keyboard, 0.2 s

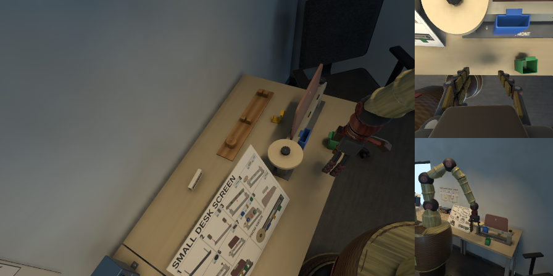R 293 811 439, -13 99 6, 49 1 87, 74. Base. Camera 929, -14 80 58, 98 18 0

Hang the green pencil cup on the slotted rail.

> d25 f4 w47 q1 l1
